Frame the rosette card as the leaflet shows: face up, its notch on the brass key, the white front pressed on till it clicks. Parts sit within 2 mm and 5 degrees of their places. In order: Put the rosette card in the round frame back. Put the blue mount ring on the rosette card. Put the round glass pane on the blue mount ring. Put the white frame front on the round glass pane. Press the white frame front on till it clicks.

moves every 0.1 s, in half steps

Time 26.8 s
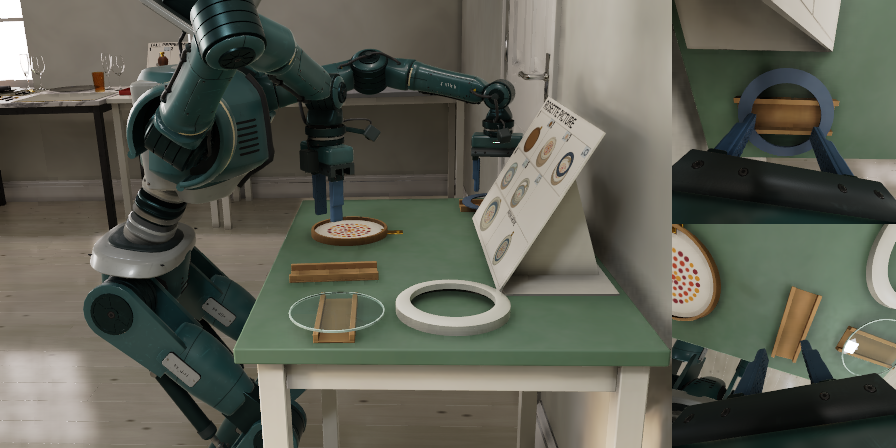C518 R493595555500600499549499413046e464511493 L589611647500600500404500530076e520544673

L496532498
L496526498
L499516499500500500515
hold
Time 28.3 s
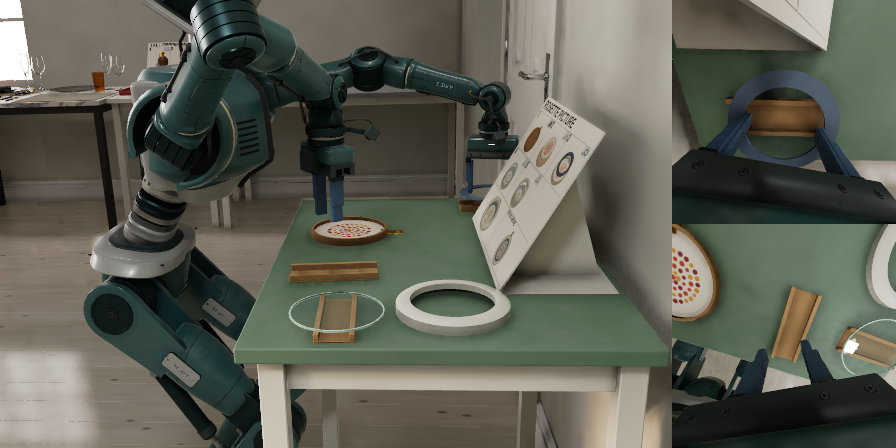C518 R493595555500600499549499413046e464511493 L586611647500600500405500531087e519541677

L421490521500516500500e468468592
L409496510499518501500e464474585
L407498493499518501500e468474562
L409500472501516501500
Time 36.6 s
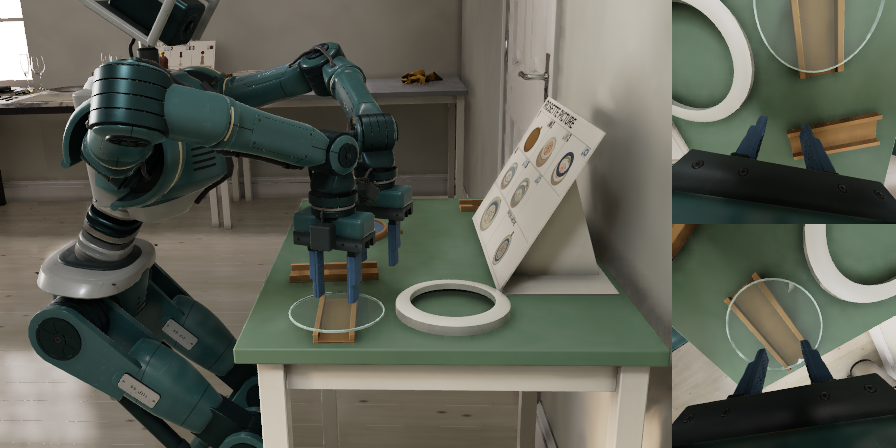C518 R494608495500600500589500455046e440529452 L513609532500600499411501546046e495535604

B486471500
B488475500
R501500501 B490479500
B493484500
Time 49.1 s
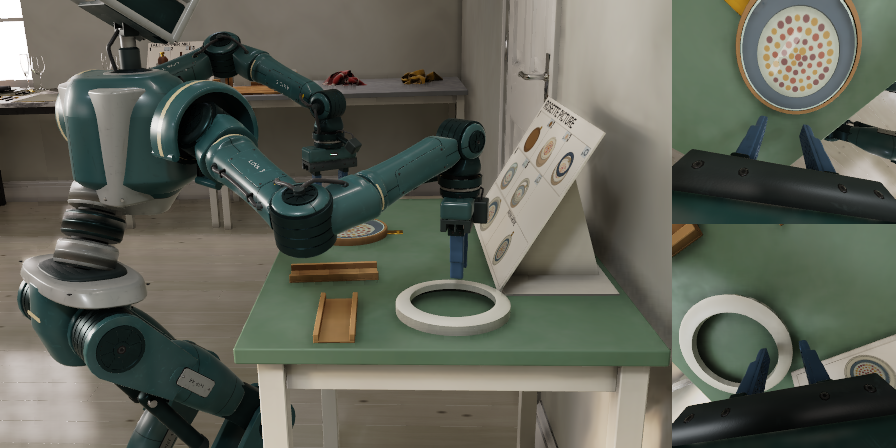C518 R546611525501600500529500596042e485575485 L495610629500600500409500459046e437530670

R501532499500500500500
R500526500
R500518500
R500508500
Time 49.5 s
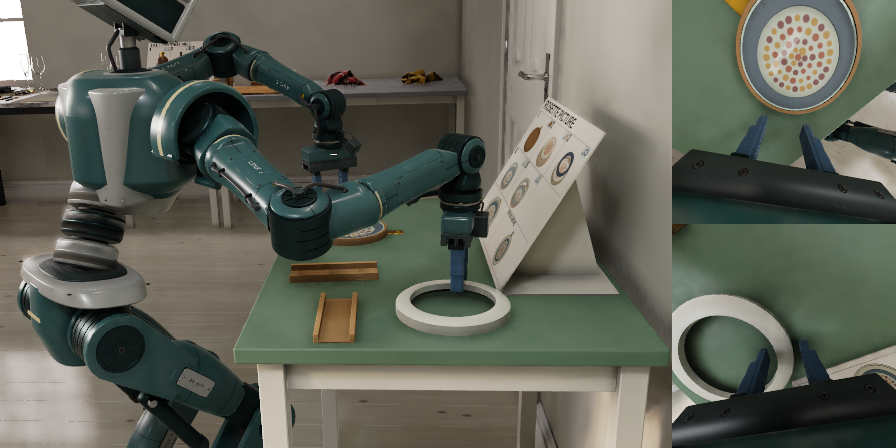C518 R546617525500600500529500596042e484576484 L495610629500600500409500459046e437530670

hold
hold
R500500500500500500460
R500500500500500500460
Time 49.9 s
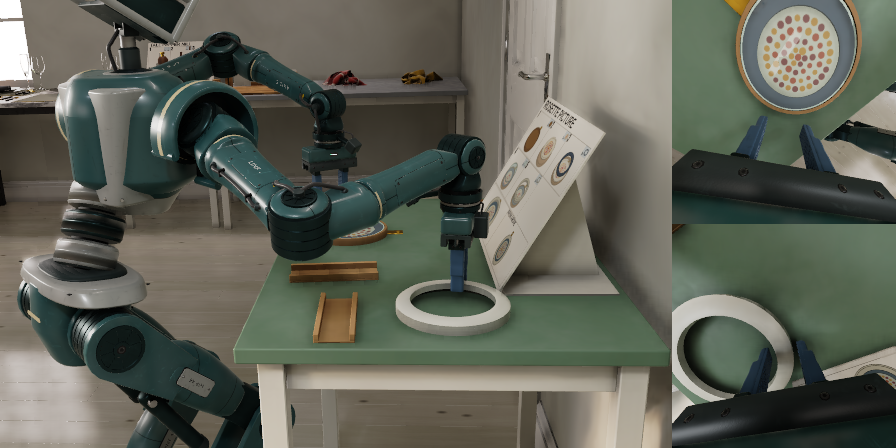C518 R546617525500600500529500596031e484576484 L495610629500600500409500459046e437530670

R500500500500500500464
hold
hold
hold
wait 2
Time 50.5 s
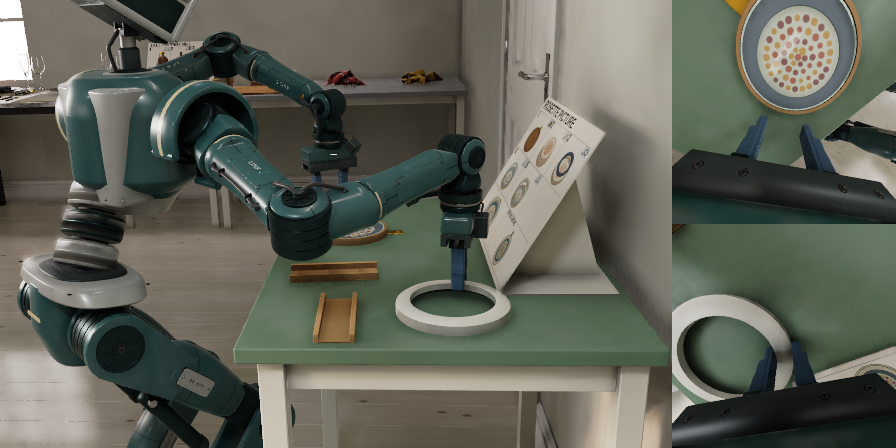C518 R546617525500600500529500596022e484576484 L495610629500600500409500459046e437530670

R500488500
R500476503
R498464507500502500500 L499500501
R498460515499506501500 L496500504
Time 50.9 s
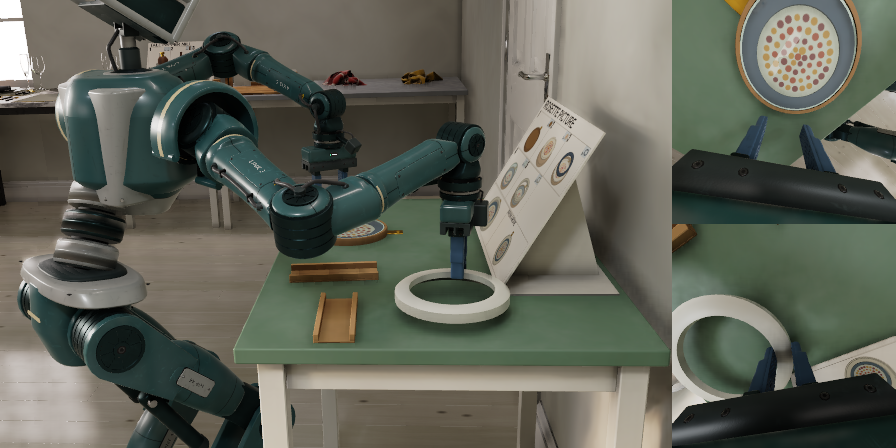C518 R545611526501600500531500595022e485575485 L494610630500600500409500459046e437530670

R493472539499512501500 L491500508
R489486562500518500500 L488500514
R487496572500520500500 L486500518
R485500576500522500500 L485498519
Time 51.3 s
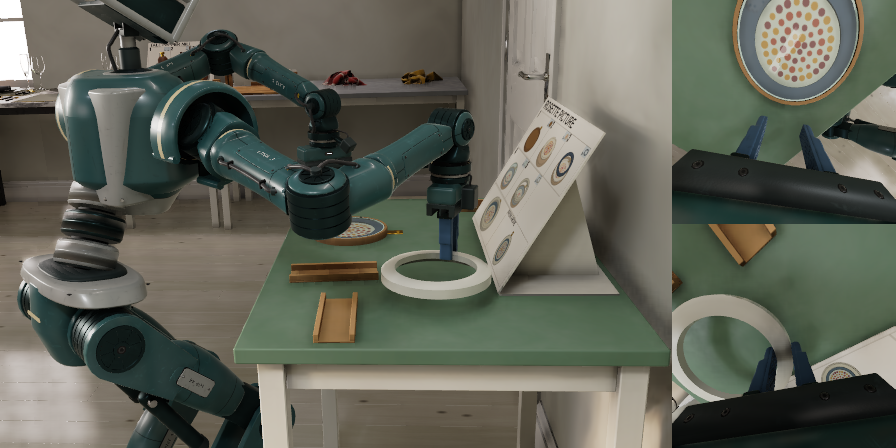C518 R543609537500600500541500591022e491569487 L492610632500600500409500459046e435529673

R484500577500524500500 L484500518
R485500576500524500500 L484500518
R485500576501524499500 L485500519
R484500577501524499500 L485500519
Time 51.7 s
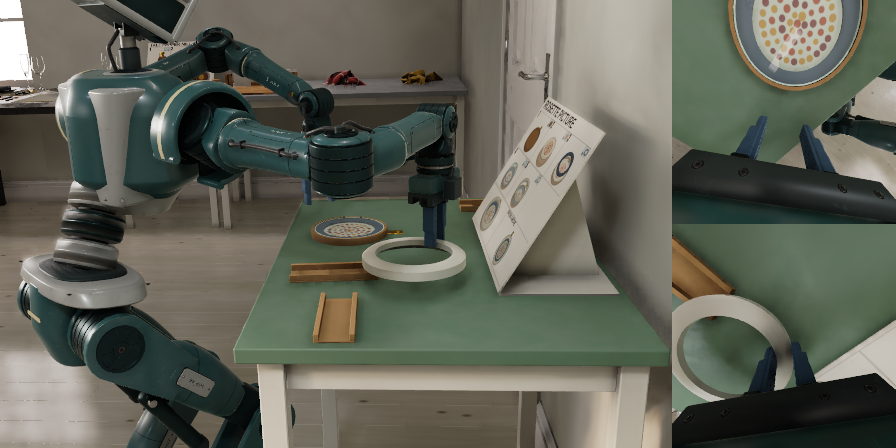C518 R539609557500600500560500580022e499557492 L488610637500600500409500459046e432528677

R483500576500524500500 L485500516
R484498574500522500500 L485500516
R483500573501522499500e533448551 L487500515
R481500574503524500500e532456555 L490500512
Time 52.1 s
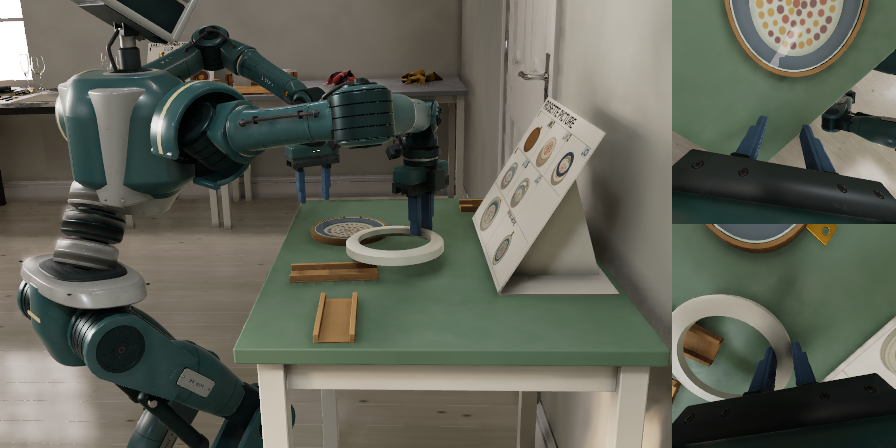C518 R536609571500600499571500570022e507543503 L485610640500600500409500459046e429527680

R481500574501524501500e531460561 L495500507
R481498571500526500500e527460562
R480500570501526499500
R479500571501524499500
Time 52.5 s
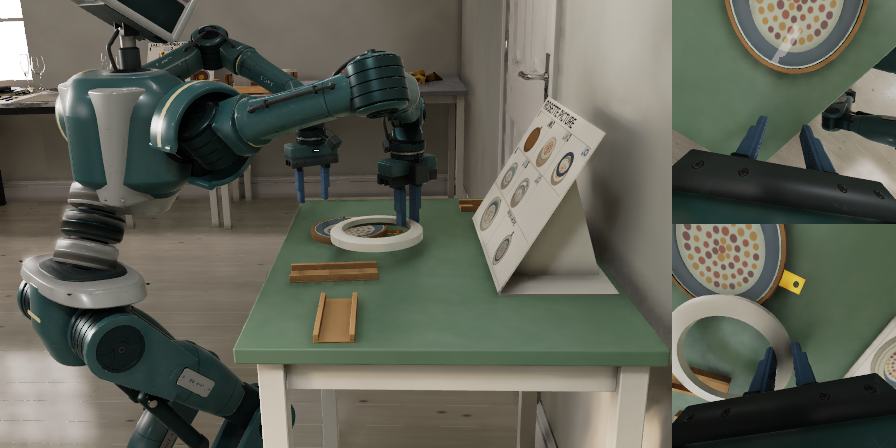C518 R531609587500600499584500554022e513534517 L485610641500600500409500459046e428527681

R477500570501524499500
R477498567500524500500e510460573
R477498567501524501500e505462574
R477498567501526499500
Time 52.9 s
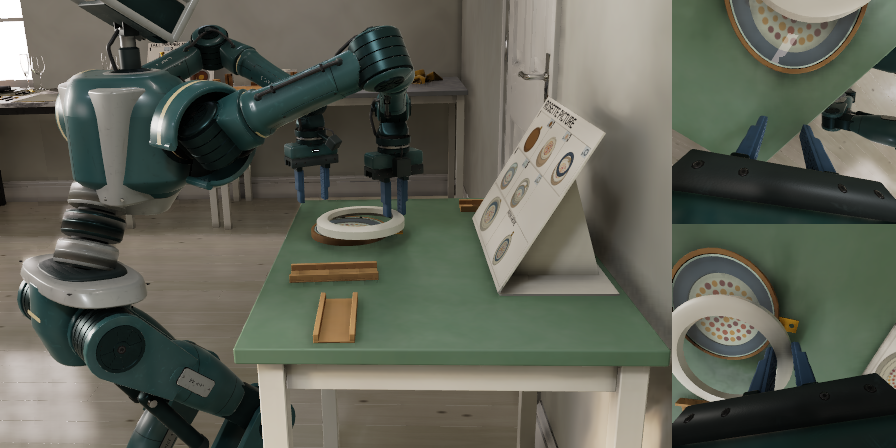C518 R525609604500600500594500535022e516526534 L485610641500600500409500459046e428527680

R476504563501524499500
R479508554500520500500
R486512535501512501500
R494514514501504501500
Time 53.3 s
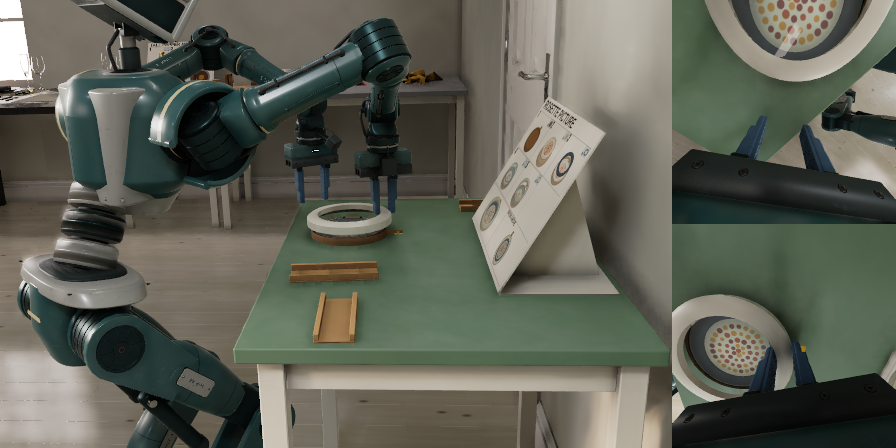C518 R521610613500600499597500523022e516523546 L485610641500600500409500459046e428527681

R498508504
hold
hold
hold
R500502497
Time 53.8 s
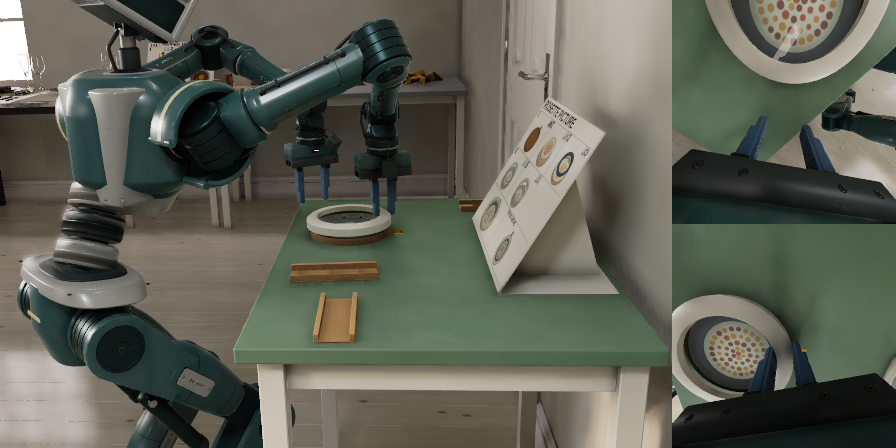C518 R521612614500600500597500523022e517524547 L485610641500600500409500459046e428527681

R502504496
R500508497
R500512500
R500514500
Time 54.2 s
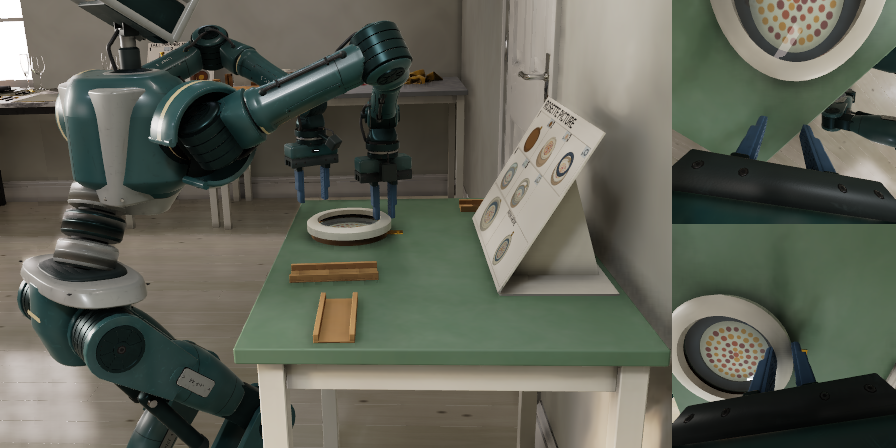C518 R521614613500600500597500523022e517525547 L485610641500600500409500459046e428527681

R500510500
R500508500
R500506500500500500510
hold
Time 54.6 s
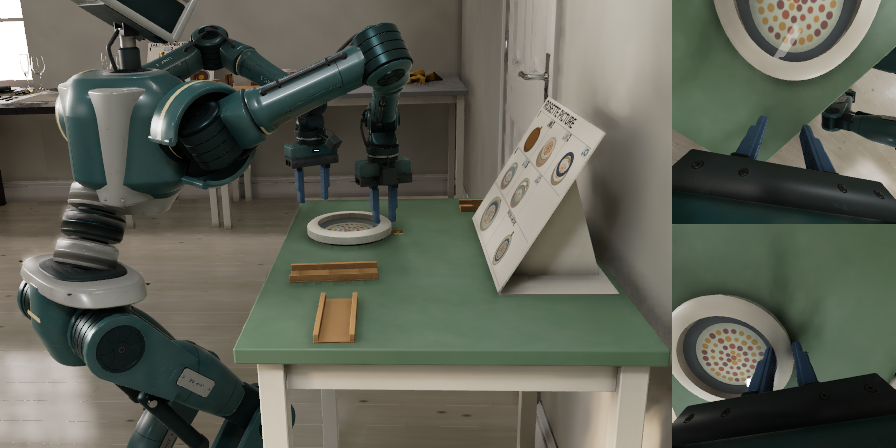C518 R521615613500600500597500523029e517525548 L485610641500600500409500459046e428527681

hold
hold
R500498500500500500540
R500486500500500500540
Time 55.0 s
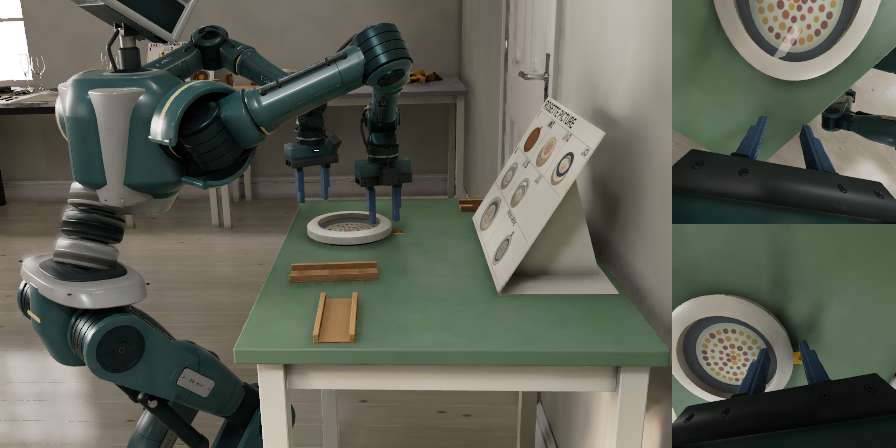C518 R521615613500600500597500523041e517525548 L485610641500600500409500459046e428527681

R497476497500500500540
R485478489500500500540
R470486482500500500540
R461492476500500500540e495494474
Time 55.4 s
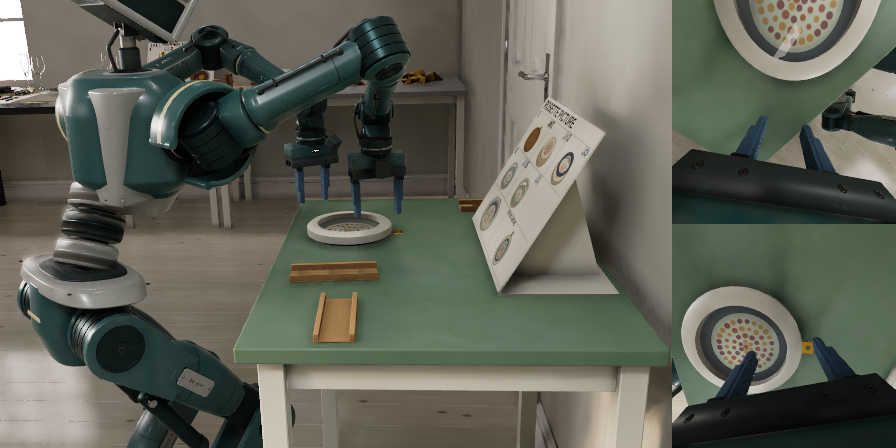C518 R518611611500600500597500523077e516522544 L485610641500600500409500459046e428527681

R459498473500500500533e495496474
R456500470e494494476
R456500470e494494479
R461500476e495496483
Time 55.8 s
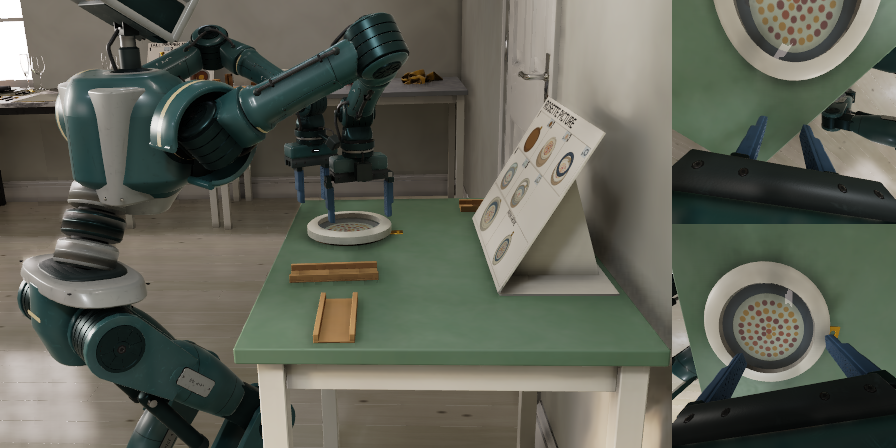C518 R507611604500600500597499523110e515521539 L485610641500600500409500459046e428527681

R470500482
R484500488
hold
hold
hold
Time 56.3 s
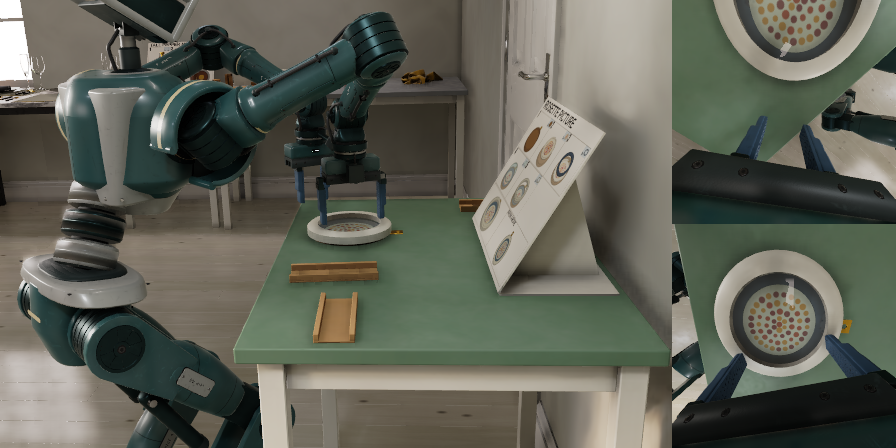C518 R504611602500600500597500523110e514521537 L485610641500600500409500459046e428527681

R499504501
R500512503499500501500
R501516501
R500516500
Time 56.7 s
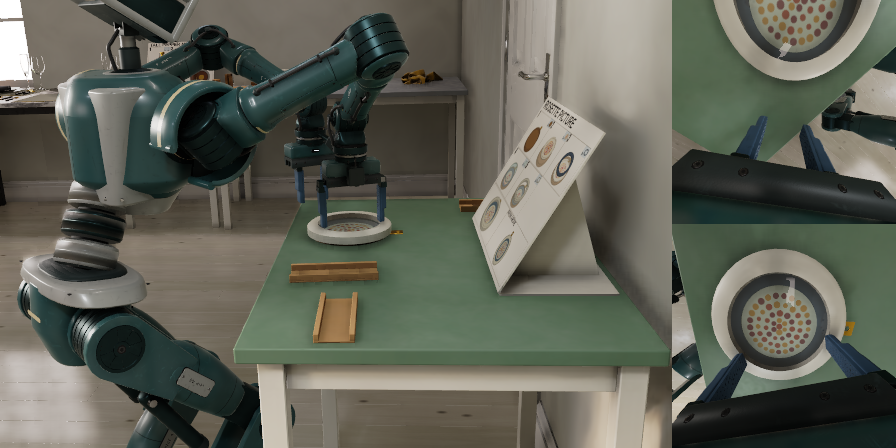C518 R504613602500600499597501523110e515521538 L485610641500600500409500459046e428527681

R500514500
R500514500
R500518500
R499522499
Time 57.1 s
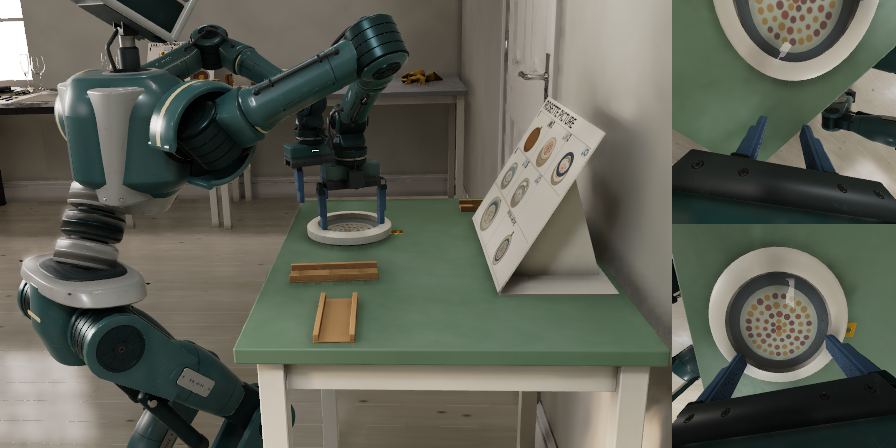C518 R504614602500600500597500523110e515522539 L485610641500600500409500459046e428527681

R499524499
R500524500
hold
R500526500
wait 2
R500512500 L501490501499500499540
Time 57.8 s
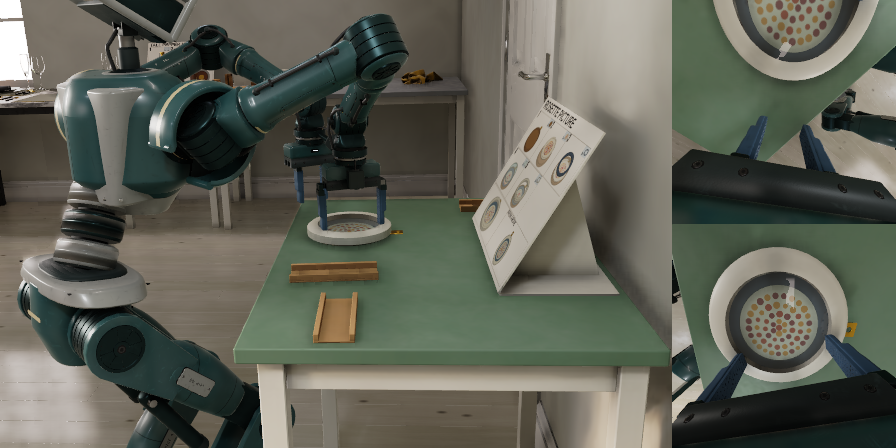C518 R504614602500600500597500523110e515522539 L484610641500600500409500459046e428527681

R500496500 L501478501499500499540
R499468499 L499462501500498500540
R493438495 L493450501501500501540
R477428483 L476446503500500500540
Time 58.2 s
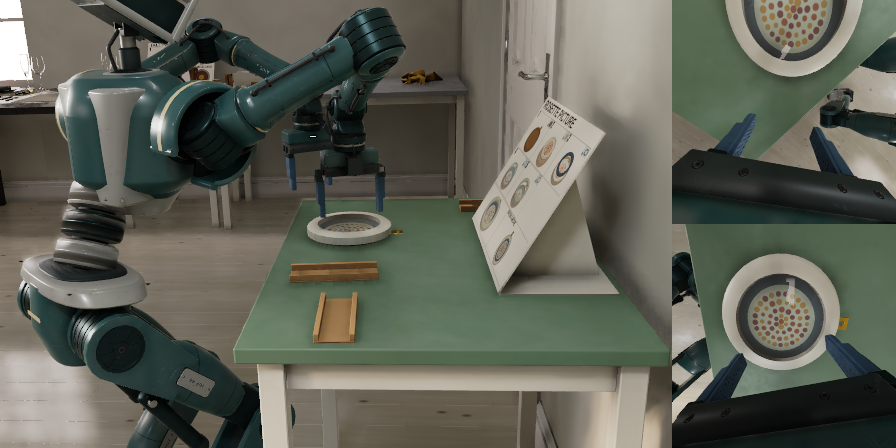C518 R503605601500600500597500523110e513519536 L483601641500600500409500459080e426523681

R463432472 L459448508500500500534
R455436463e475488447 L449450512
R452438460e477494445 L446452512
R460452469499502501500 L456464508
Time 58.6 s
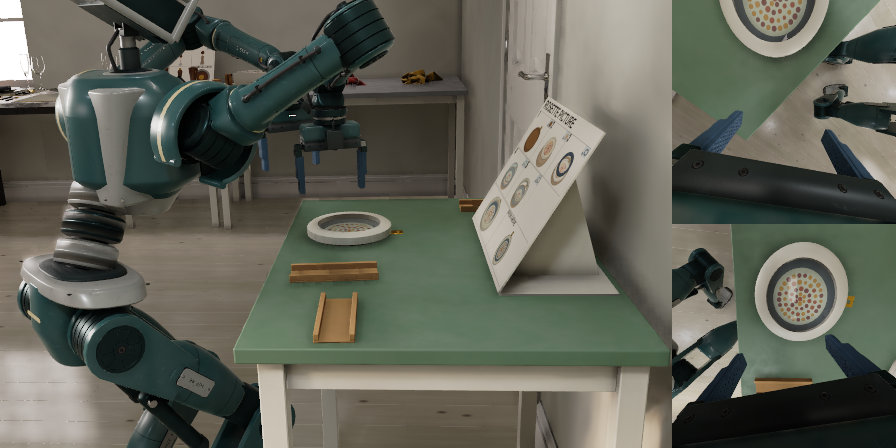C518 R493591593500600500597500523110e508516524 L472590643501600500409501459110e415515686

R473468479 L470476506
R488486490 L487490504
hold
hold
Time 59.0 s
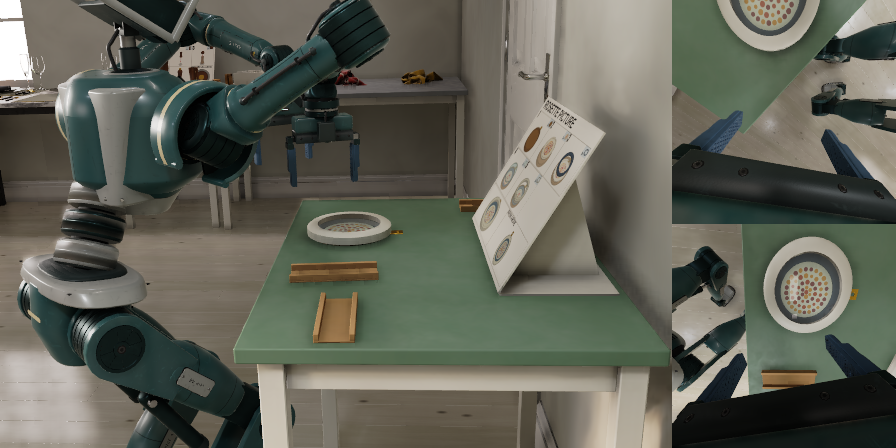C518 R491588591500600499597500523110e506515520 L469588644500600500409500459110e412513687

hold
R500500500
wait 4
L499500499
hold
L500500500
